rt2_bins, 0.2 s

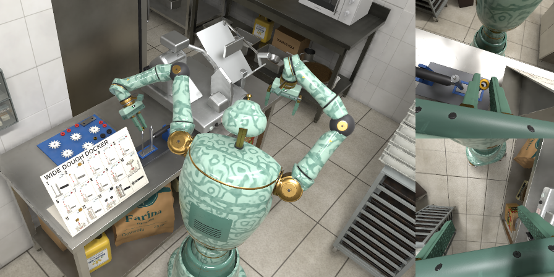R 338 -85 459, 0 0 -100, 0 100 0, 110. L 166 481 207, -15 -65 -74, -98 22 1, 17. Base. Camera -979 -215 1498, 67 22 -71, 40 -91 11

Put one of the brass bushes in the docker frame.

0 128 128 128 128 128 128 0 128 127 122 128 128 128 224 128 128 128
